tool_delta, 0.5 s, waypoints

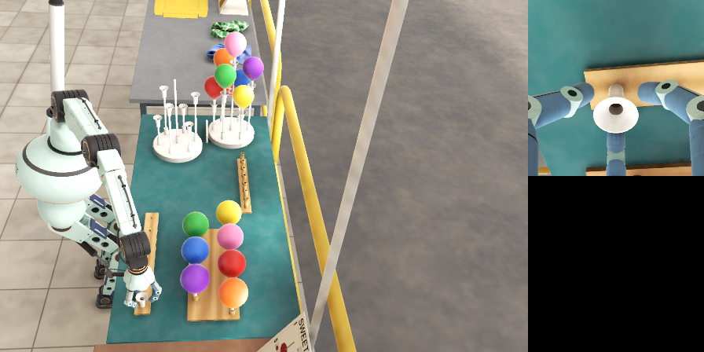R -279 1386 983, 0 100 0, 49 0 87, 45, tips 0 -30 146, 26 15 146, -26 15 146. Base. Camera 1435, 5 65 76, 100 -8 0

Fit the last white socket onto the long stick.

R500500513500500500486t500508500i493496500m506496500
